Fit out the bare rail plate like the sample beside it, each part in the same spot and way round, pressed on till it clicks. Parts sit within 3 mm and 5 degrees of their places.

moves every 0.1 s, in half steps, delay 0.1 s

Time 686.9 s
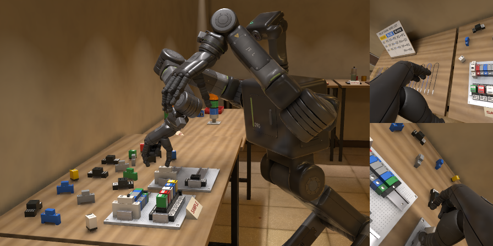C511 R470600568499599511400499500031t515515624i515578625m506544574r490541565l479539559e486524637 L503542506500600500592500540096t515512623i521394624m504394625r487393622l472396602e571545479

R372500464489478500500e483536511
R372504464489478500500e484542502
R372508464489478500500e486550491
R374512463489478500500e488556479
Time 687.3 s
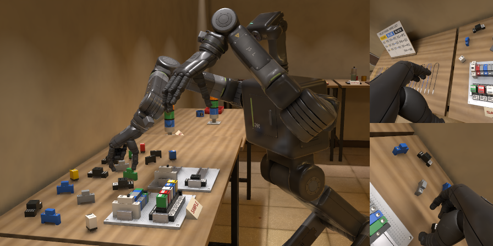C511 R443600560500600505401500484031t515515625i515578625m506544574r490541565l479539559e483532638 L503542506500600500592500540096t515512623i521394624m504394625r487393622l472396602e571545478

R386518465492480501500e494558468
R400528470492486501500e498562456
R431534478494492502500e502552456
R458534486
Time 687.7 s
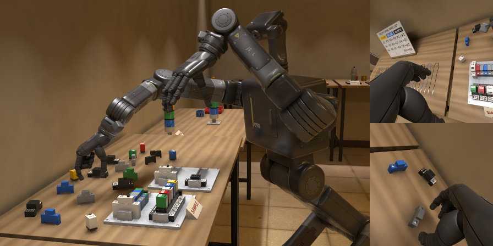C511 R422605554500600500403500474031t515515625i515578625m506544574r490541566l479539559e482544630 L503542506500600500592500540096t515512623i521394624m504394625r487393622l472396602e571545478

R484522493
R497508499
hold
hold
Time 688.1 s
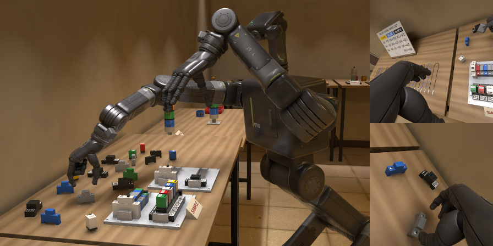C511 R420608553499600500403499474031t515515625i515578625m506544574r490541566l479539559e483546628 L503541506500600500592500540096t515512623i521394624m504394625r487393622l472396602e571544478

R503514503t500503500i500497500
R504526505499500498500t500505500i500495500
R504532505t500505500i500495500
R501526504t500505500i500495500
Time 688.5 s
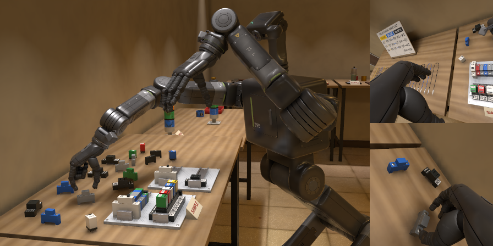C511 R420613553500600500403500474025t515519625i515574625m506544574r490541566l479539559e482549628 L503542506500600500592500540096t515512623i521394624m504394625r487393622l472396602e571544478

R501518504t500504500i500495500
Rt500504500i500495500
Rt500505500i500495500
Rt500505500i500495500
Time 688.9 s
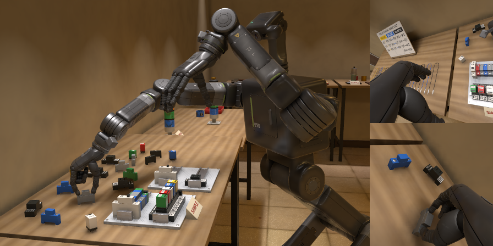C511 R420615553500600500403500474017t515524625i515568625m506544574r490541566l479539559e482550628 L503541506500600500592500540096t515512623i521394624m504394625r487393622l472396602e571544478

Rt500505500i500495500
Rt500505500i500495500
Rt500505500i500494500
Rt500503499i500496499
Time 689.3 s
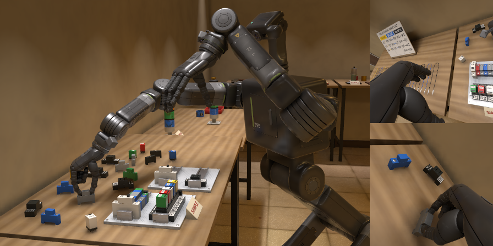C511 R420615553500600500403500474011t515528625i515564626m506544574r490541566l479539559e482550628 L503541506500600500592500540096t515512623i521394624m504394625r487393622l472396602e571544478

R503496501t501508497i502491497m500500498r500500499l500501499
R503480503t501514495i502487495m500500497r500500497l501500497
R503454503t501515496i502487496m500500497l501501497
R510424509500504500500t501515496i502487496m500500497r500500497
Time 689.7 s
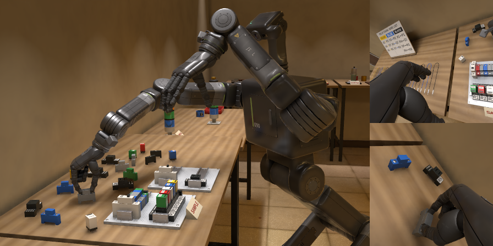C511 R421611553500600500403500474009t515529624i515563625m506544571r490541563l479539557e482548629 L503542506500600500592500540096t515512623i521394624m504394625r487393622l472396602e571545478

R524406517500506500500m500500497r500500497l501501498e502440523
R545400534500512500500m500500497l500500498e504422543
R568404548500516500500m500500497r500500497l500500498
R588424560500518500500
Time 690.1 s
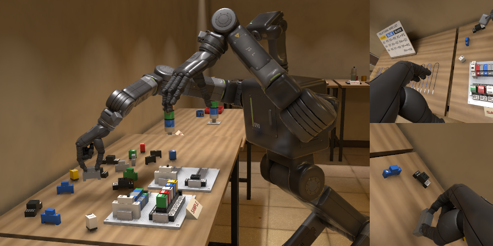C511 R429592559499600500402499482009t515529624i516563625m507544568r490541560l479540554e483533638 L503541506500600500592500540096t515512623i521394624m504394625r487393622l472396602e571544478

R600448568499520498500m500500497r500501497l500501498e511438571
R606470572501520497500e514448568
R611482575501520497500t502514496m500500497r500501498l500501498e514458563
R611492575501520497500e514468557
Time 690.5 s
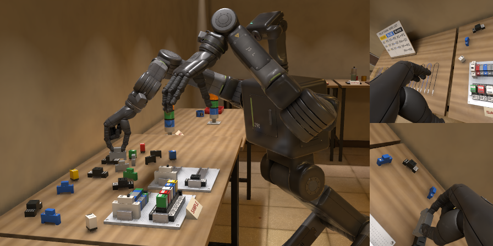C511 R450585573499600499400499495009t515529624i516563625m507544564r490542557l478541552e485522653 L503541506500600500592500540096t515512623i521394624m504394625r487393622l472396602e571545478

R613496576499520498500e516470552
R611500575501518497500m500501499r500501499e517474543
R610504573501518497500e516478535
R599526566501520497500e507492519
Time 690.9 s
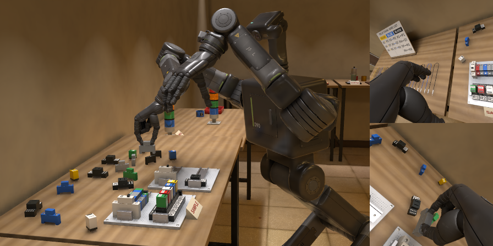C511 R473584588499600499400500509010t515529624i516563625m507545563r490542556l478541551e489516663 L503541506500600500592500540096t515512623i521394624m504394625r487393622l472396602e571545478

R582552556502520499500e497506497
R552580535502516499500e483524479
R526594516499510498500e476542466
R510584505499506498500e477542468
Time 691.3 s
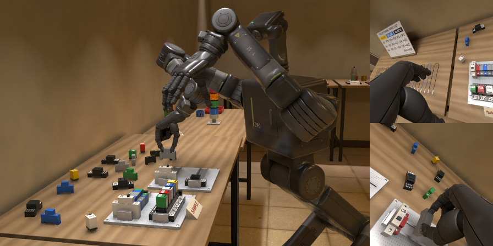C511 R485599596499600499402500520010t515529624i516563625m507545563r490543556l478541551e486520660 L503541506500600500592500540096t515512623i521394624m504394625r487393622l472396602e571545479

R503558503e484532476
R503528501
hold
hold
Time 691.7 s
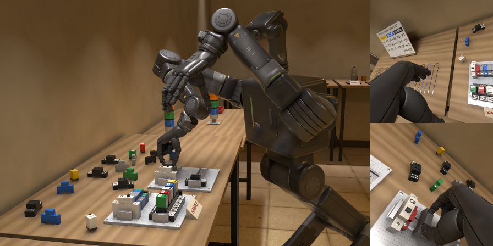C511 R485608596500600499402500521010t515529624i516563625m507545563r490543556l478541551e484524657 L503541506500600500592500540096t515512623i521394624m504394625r487393622l472396602e571544478

hold
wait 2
R498506494
R496514484498502501500
R496518484
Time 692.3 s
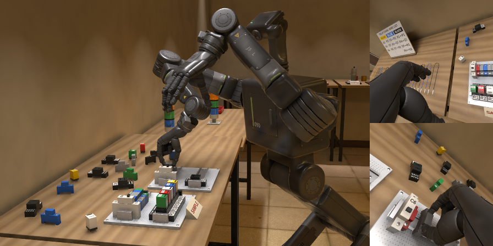C511 R485609595500600499402500521010t515529624i516563625m507545563r490543556l478541551e483526655 L503541506500600500592500540096t515512623i521394624m504394625r487393622l472396602e571544478

R499516492499500503500
R502520499
R503524501
R501524502
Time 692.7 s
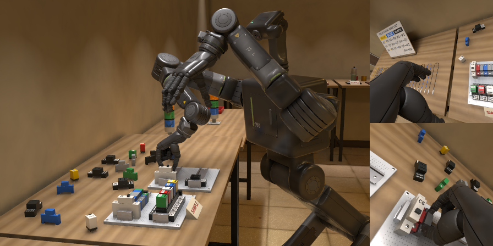C511 R484612593498600498402499522010t515529624i516563625m507545563r490543556l478541551e482528652 L503541506500600500592500540096t515512623i521394624m504394625r487393622l472396602e571544478

R501532504
hold
R500528504
R500512504
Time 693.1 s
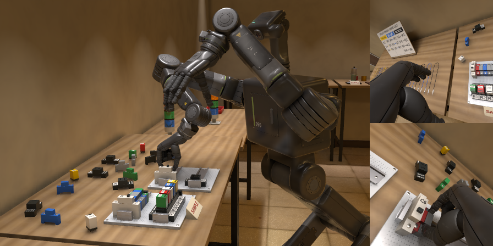C511 R484613593497600497402498522010t515529624i515563625m507545563r490543556l478541551e482529653 L504541507500600500592500540096t515512623i521394624m504394625r487393622l472396602e571545479

R500496504e504492499
R501494502e504488499
hold
hold
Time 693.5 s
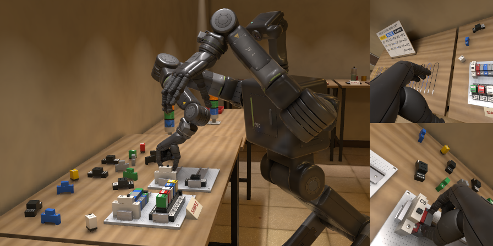C511 R484612593499600498402499522010t515529624i516562625m507545563r490543556l478541551e483528652 L502542506500600500592500540096t515512623i521394624m504394625r487393622l472396602e571545479

hold
Rt500511497i501490497
R501496502t500504499i500496499
R501498502t500499500i500501500
Rt500499500i500501500
R501496504t500498500i500502500
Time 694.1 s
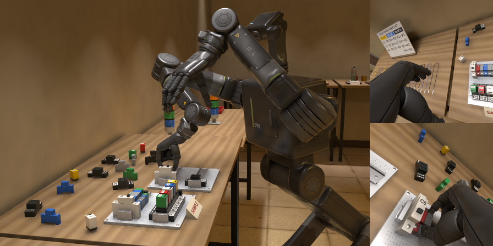C511 R484612593498600498402499522012t515527624i515565625m507545563r490543556l478541551e483527652 L503541506500600500592500540096t515512623i521394624m504394625r487393622l472396602e571545479

R501490502t500498500i500502500
R499472503t500495500i500506500m500500502r500499501l500499501
R491456506t500490500i500511500m500499506r500497503l501498503
R465452516t500486500i500515500m500498507r500498506l501499505
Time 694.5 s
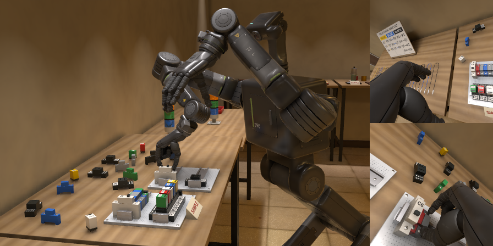C511 R483607593498600498402499522021t515522624i515571625m507545565r490541557l478540552e484525655 L503541506500600500592500540096t515512623i521394624m504394625r487393622l472396602e571545479

R433458526m500499507l500499504
R407474536499498498500m500500505r500500503e508500570
R396492541m500500504r500500502l500500502e506508564
R390498543502498499500r500500502
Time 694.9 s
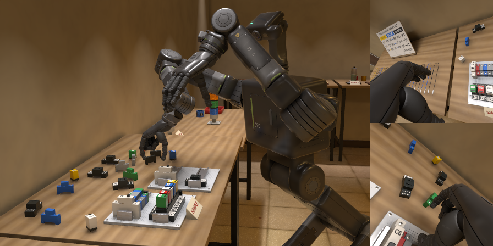C511 R466602599500600498402500521036t515511624i515582625m507543573r490540563l478539557e485524668 L503541506500600500592500540096t515512623i521394624m504394625r487393622l472396602e571544479

R392500542r500500502l501500502
R391500540501498502500r500500502
R391502540501498502500r500500502l500500502
R391504540500498500500e498520516
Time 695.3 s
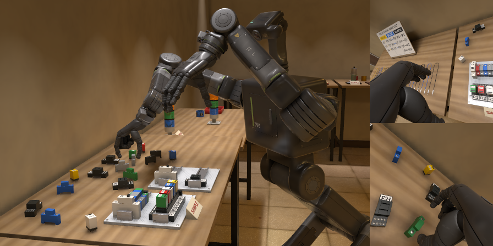C511 R443602608500600499402500520037t515511624i515582625m507543574r490540565l479539559e485529677 L503541506500600500592500540096t515512623i521394624m504394625r487393622l472396602e571544478

R393508540500498500500l500500501
R401516537e489538504
R412526532501498502500e485544500
R437534525
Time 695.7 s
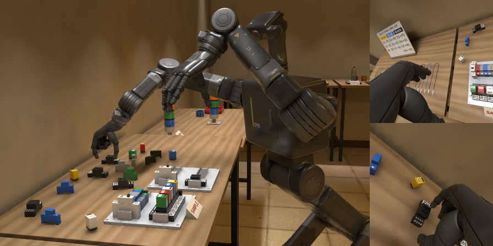C511 R421606615501600500402501518037t515511624i515582625m507543574r490540566l479539560e483536678 L503541507500600500592500540096t515512623i521394624m504394625r487393622l472396602e571544479

R463536515501500502500
R486522503
hold
R504498499
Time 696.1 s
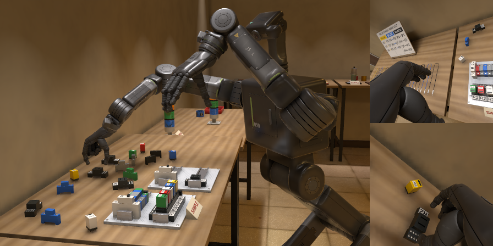C511 R416611617500600500402500518037t515511624i515582625m507543574r490540566l479539560e482539677 L503541507500600500592500540096t515512623i521394624m504394625r487393622l472396602e571544478

hold
R503500501t500503500i500497500
R504512500t500505500i500495500
R506524500i500495500
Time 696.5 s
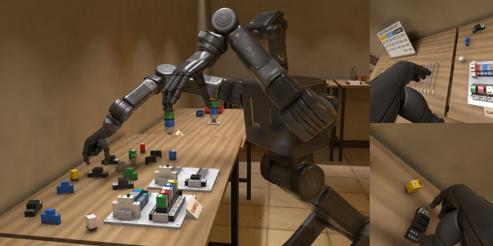C511 R416612617500600500402500518033t515513624i515580625m507543574r490540566l479539560e482540677 L503541507500600500592500540096t515512623i521394624m504394625r487393622l472396602e571544478

R506530500t500504500i500495500
R504526499t500504500i500495500
R502516499i500495500
Rt500504500i500495500
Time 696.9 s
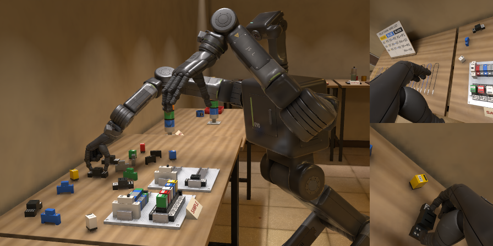C511 R417618617500600500402500518025t516518624i515573625m507543574r490540566l479539560e481542676 L503541507500600500592500540096t515512623i521394624m504394625r487393622l472396602e571544478

R501498502t500504500i500495500
Ri500495500
R503498501t500504500i500495500
Rt499504500i500494500
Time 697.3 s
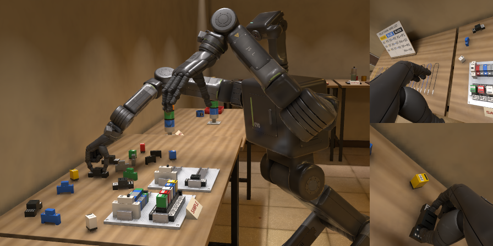C511 R417618617500600500402500518018t516522624i515568626m507543574r490540566l479539560e481542676 L503541507500600500592500540096t515512623i521394624m504394625r487393622l472396602e571544478

Rt499499500i500494500
Rt500503500i500495499
R503496501t501510498i501491497m500500498r500500498l500500498
R503478501t502517497i502488496m500500497r500500497l501500497
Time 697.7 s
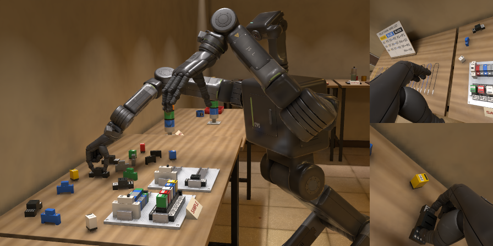C511 R417618617500600500402500518017t515522625i515565626m507543574r490540565l478539559e481542676 L503541507500600500592500540096t515512623i521394624m504394625r487393622l472396602e571544478

R506456500500498500500t501516496i502488496m500500497
R519430495500486500500t501516496i502486496m500500497r500500497l501501497e512466519
R535418491500470500500i502485496m500500497r500500497e522458534
R551424487500450500500m500500497r500500497l500500498
